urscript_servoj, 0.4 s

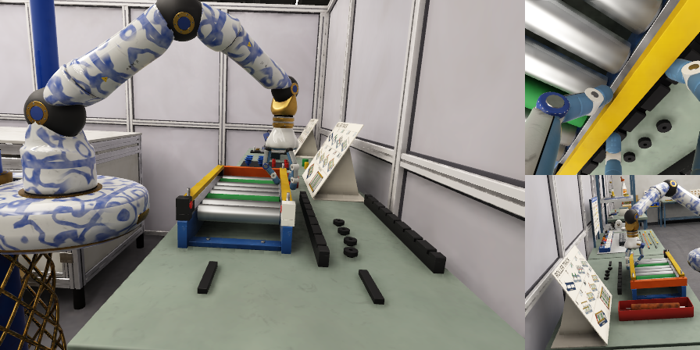R joints 4 48 44 83 -36 63 46, 555 206 103, 1 -1 -100, 100 1 1, 71, tips 0 -8 145, 52 32 147, -52 32 147. Torso joints 569. Base. Camera 533 -672 286, -3 98 -19, 100 4 4
servoj([0.0714, 0.8378, 0.7594, 1.4502, -0.6248, 1.1026, 0.8035])
rq_move(127)
set_thumb([0.000, -0.008, 0.145])
set_index([0.052, 0.032, 0.147])
set_middle([-0.052, 0.032, 0.147])
set_torso([0.569])
set_base([0.000, 0.000, 0.0000])

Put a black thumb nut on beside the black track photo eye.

servoj([0.0694, 0.8394, 0.7573, 1.4500, -0.6259, 1.1015, 0.8048])
rq_move(113)
set_thumb([0.000, -0.020, 0.147])
set_index([0.052, 0.031, 0.147])
set_middle([-0.052, 0.031, 0.147])
set_base([0.000, 0.000, 0.0001])
